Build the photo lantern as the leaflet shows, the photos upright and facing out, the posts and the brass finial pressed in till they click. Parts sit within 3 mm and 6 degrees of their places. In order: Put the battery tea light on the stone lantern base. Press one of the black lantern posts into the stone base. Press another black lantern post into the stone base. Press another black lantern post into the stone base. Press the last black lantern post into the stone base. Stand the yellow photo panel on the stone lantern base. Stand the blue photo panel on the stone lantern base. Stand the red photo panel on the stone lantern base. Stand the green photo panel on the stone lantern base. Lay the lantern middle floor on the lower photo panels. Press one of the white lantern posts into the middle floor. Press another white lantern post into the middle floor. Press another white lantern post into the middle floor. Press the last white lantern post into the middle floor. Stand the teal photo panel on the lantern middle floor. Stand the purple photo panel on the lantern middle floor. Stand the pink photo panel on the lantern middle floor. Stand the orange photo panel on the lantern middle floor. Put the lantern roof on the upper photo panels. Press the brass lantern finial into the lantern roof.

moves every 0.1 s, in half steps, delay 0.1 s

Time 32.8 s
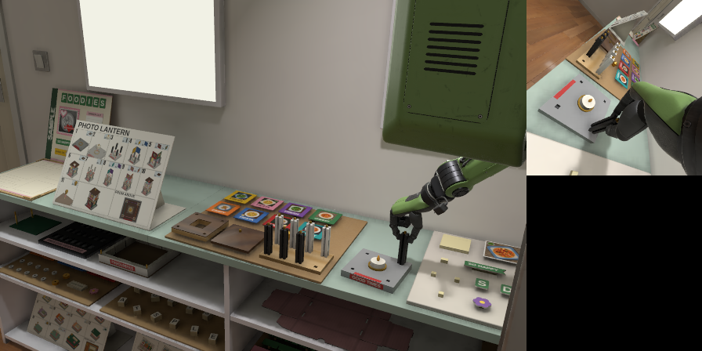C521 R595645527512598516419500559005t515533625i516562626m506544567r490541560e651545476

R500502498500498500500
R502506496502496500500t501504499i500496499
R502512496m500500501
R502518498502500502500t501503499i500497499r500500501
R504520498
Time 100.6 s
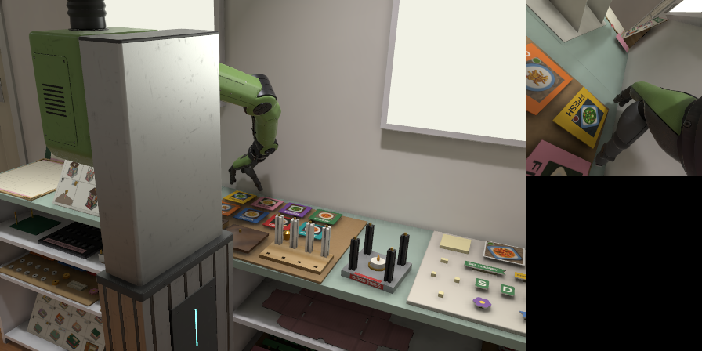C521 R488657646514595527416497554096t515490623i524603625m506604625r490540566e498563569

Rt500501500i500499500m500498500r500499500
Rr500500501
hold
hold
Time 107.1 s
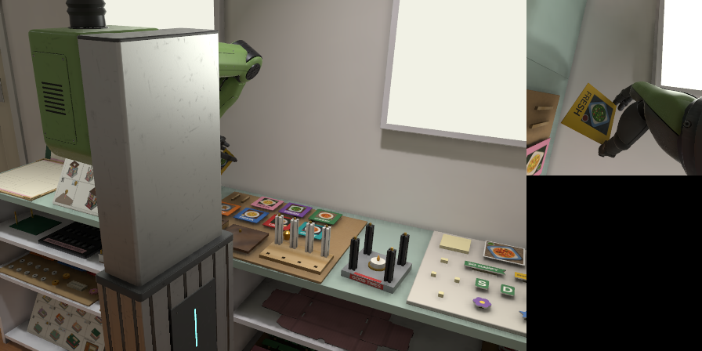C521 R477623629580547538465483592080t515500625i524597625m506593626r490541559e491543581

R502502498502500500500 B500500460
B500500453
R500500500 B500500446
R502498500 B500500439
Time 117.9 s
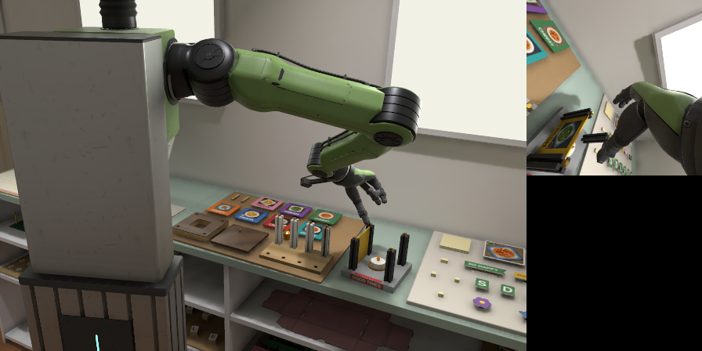C521 R575629534553583483550485585094t515492624i524601625m506602626r490540566e562549465

hold
hold
hold
R500500500
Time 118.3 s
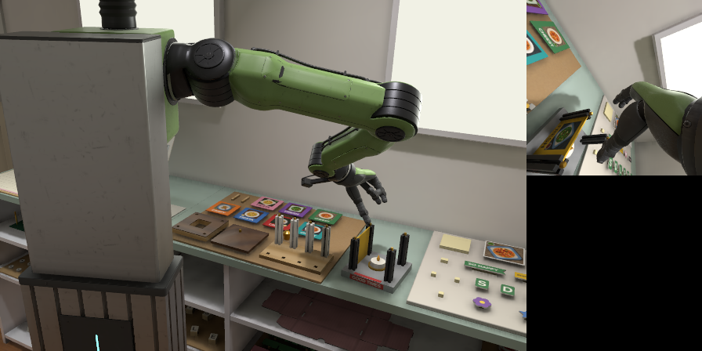C521 R575629534553583483550485585094t515492624i524601625m506602626r490540566e562549465

R499500502 B500500502
B500500509
B500500521
B500500533
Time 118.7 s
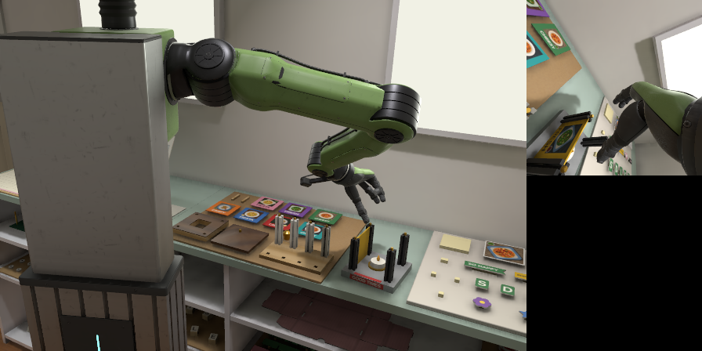C521 R574629536553583484549485586094t515492624i524601625m506602626r490540566e562550465

R498500504 B500500543
B500500552
B500500560
R499498502 B500500567
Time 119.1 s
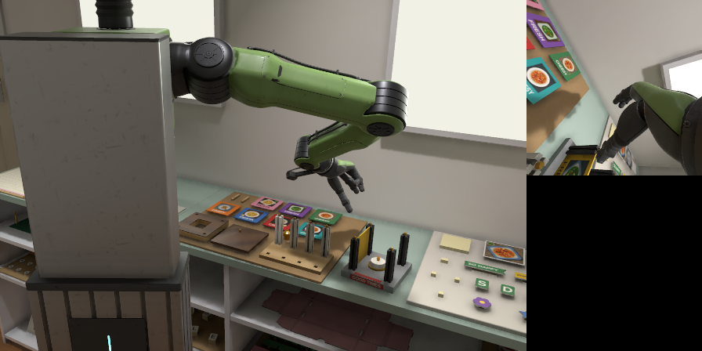C521 R561629558555583493534485593094t515492624i524601625m506602626r490540566e560551486

B500500573
B500500578
R497500500500498500500 B500500580
B500500580
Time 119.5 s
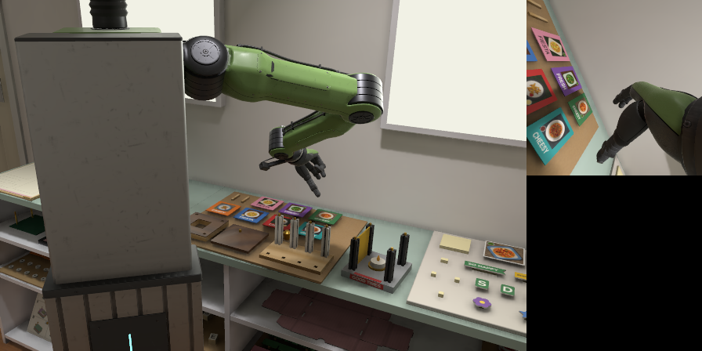C521 R537629584555583505512486598094t515492624i524601625m506602626r490540566e552551513

B500500580
B500500578
B500500574
B500500569
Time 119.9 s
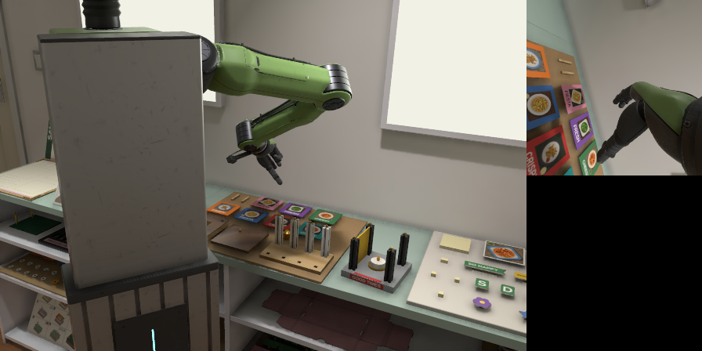C521 R507629604553583518489486598094t515492624i524601625m506602626r490540566e538551539

B500500562
R502500499 B500500554
B500500545
B500500535
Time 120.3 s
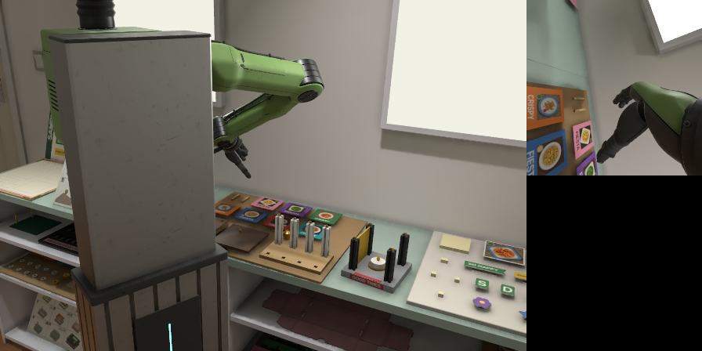C521 R485629613549583526474486596094t515492624i524601625m506602626r490540566e527550553

B500500524
R502500499 B500500512
R504500499500502500500
hold
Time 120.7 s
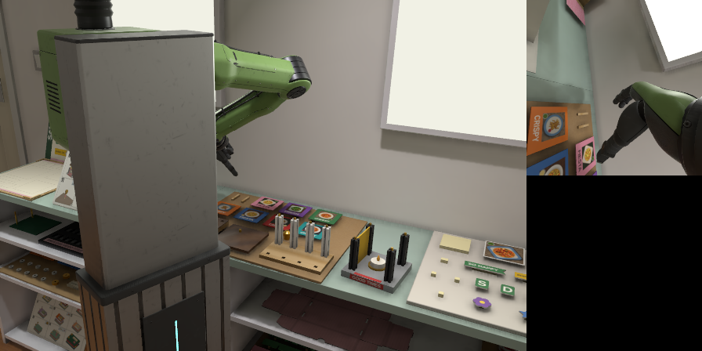C521 R476629616548583529469486594094t515492624i524601625m506602626r490540566e520550560

hold
hold
hold
R504516505497496503500
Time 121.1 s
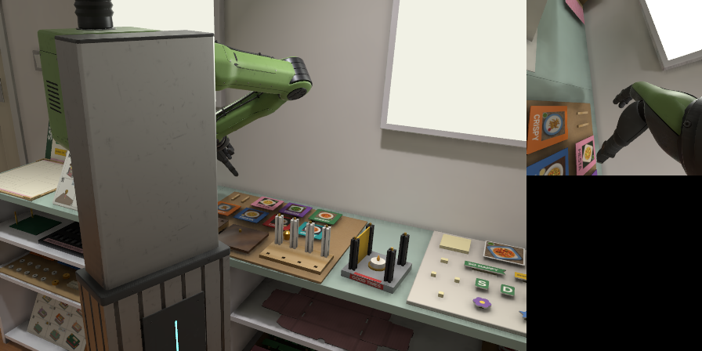C521 R477629616548583528469485594094t515492624i524601625m506602626r490540566e520550559

R508534514492490509500
R513550521488486514500
R513558523484482517500
R515558521482478518500
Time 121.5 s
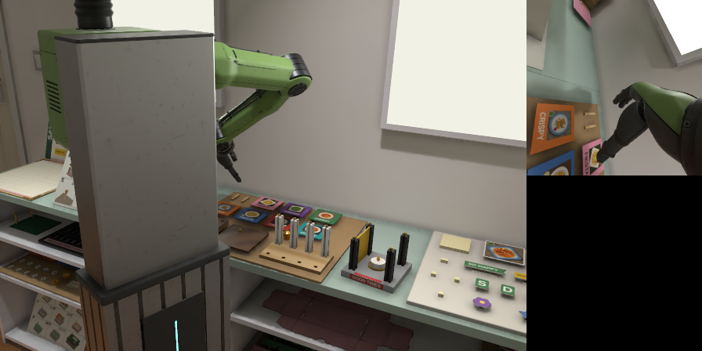C521 R479639620538589525462491592094t515492624i524601625m506602626r490540566e520549560

R518550518481476518500
R519542513481474518500
R519536507482474516500
R523530499482472516500
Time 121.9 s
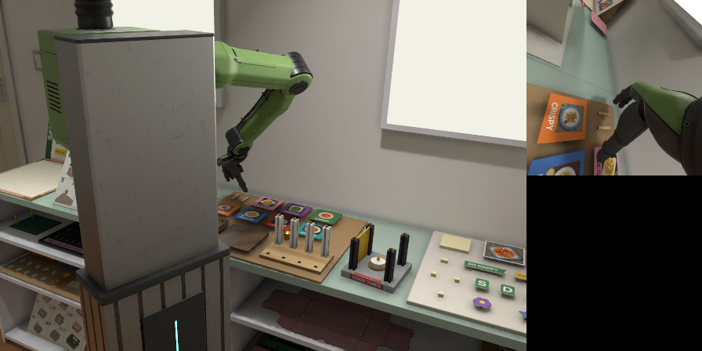C521 R482649622523596518446497584094t515492624i524601625m506602626r490540566e520548560

R525522494480472517500
R530514489480472517500
R533508484480472517500
R536502474480472517500
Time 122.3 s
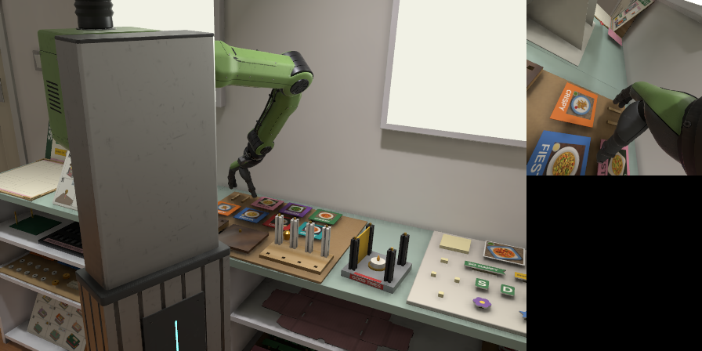C521 R488653620508599507429501571094t515492624i524601625m506602626r490540566e520547560

R538496467480474517500
R545492461480478517500
R544492458482480516500
R529502466492488507500
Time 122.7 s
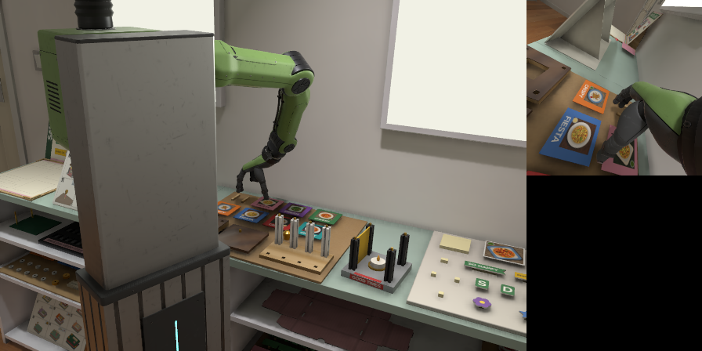C521 R497652612497600493418501557094t515492624i524601625m506602626r490540566e521547559

R515512481502494499500
R504510493
R499504498
R498502501502500499500
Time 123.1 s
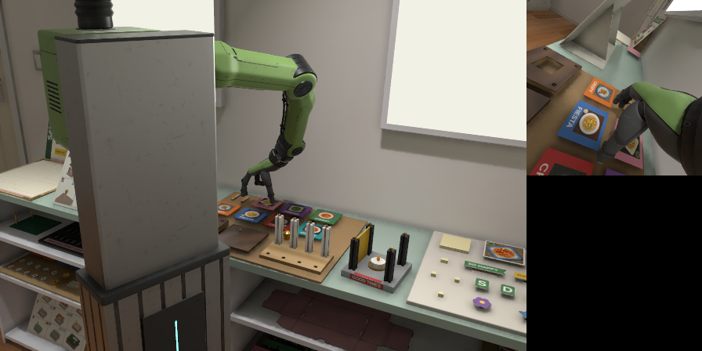C521 R499653609497600494417501555094t515492624i524601625m506602626r490540566e523549557

R500500500
hold
R499500498
R498512499507500496500
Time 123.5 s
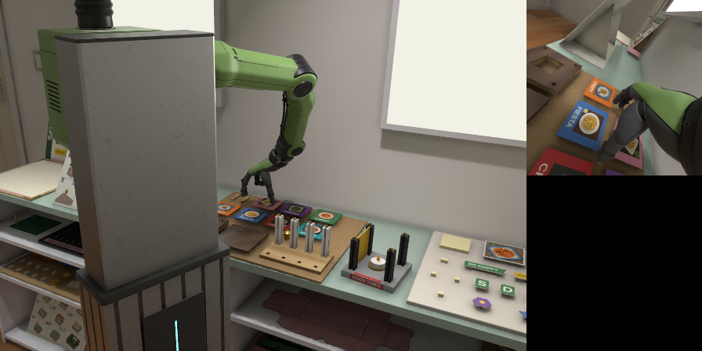C521 R499654609497600495417500555094t515492624i524601625m506602626r490540566e523549557

R497526497516498491500
R496534495521498487500
R498538494523500487500
R497530497520500490500
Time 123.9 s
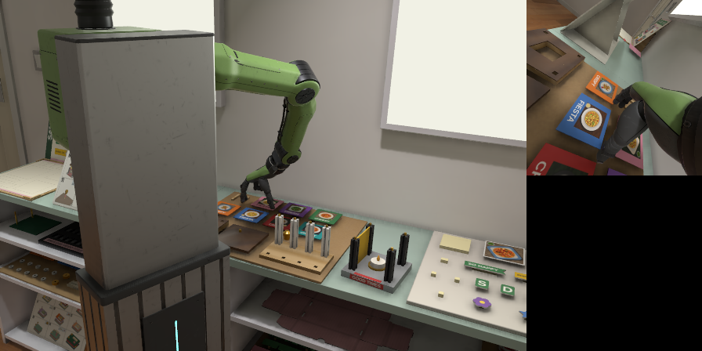C521 R499659609504600507416500555094t515492624i524601625m506602626r490540566e524552553

R498522499515500493500
R498516499511500495500
R499514496509500495500
R499508498505500496500
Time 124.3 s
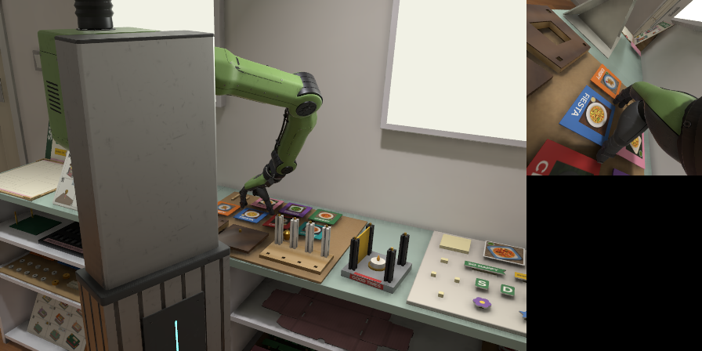C521 R499664609509598518416498554094t515492624i524601625m506602626r490540566e526559547

hold
hold
hold
hold
R500500500502500499500
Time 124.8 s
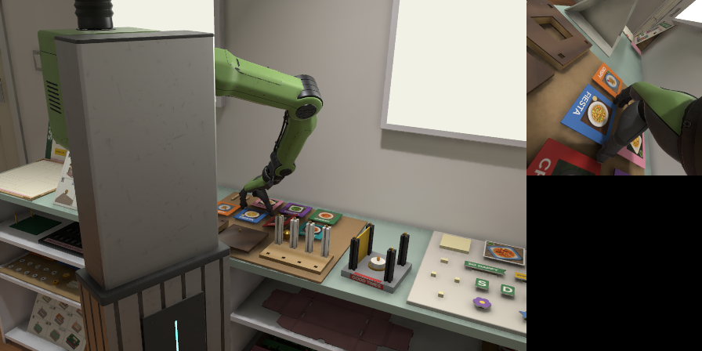C521 R499664609510598519416498555094t515492624i524601625m506602626r490540566e526560546

Rt500504500i500495500m500496500
R498502501502500499500t500512500i500487500m500489500
Rm500489500
Rt500501500i500499500m500501500
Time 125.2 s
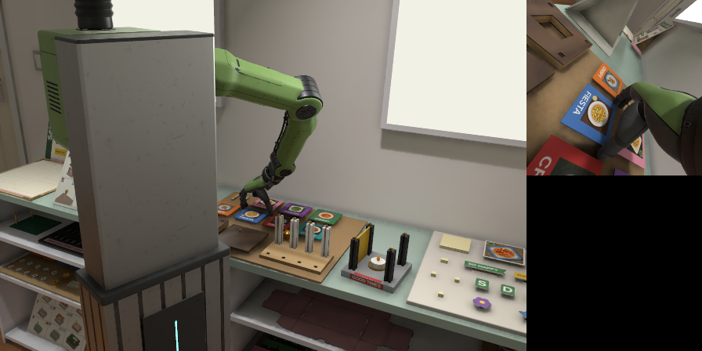C521 R499665609511597520416498555082t515497624i524595625m506594626r490540566e527560546

R500498500t501503501i499498501m500503500r500500499
Rt501505502i499497501m500502500r500500497
Rt501507501i499494501m500497500
Rr500500497
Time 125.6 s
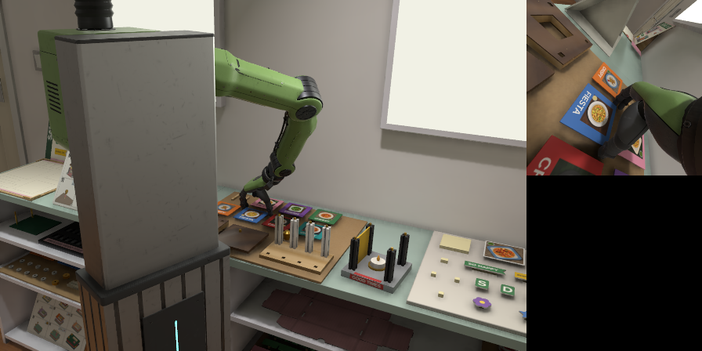C521 R499665609511597520416498554083t515498625i524596625m506595626r490540564e526560546

Rr500500497
hold
Rr500501498
hold
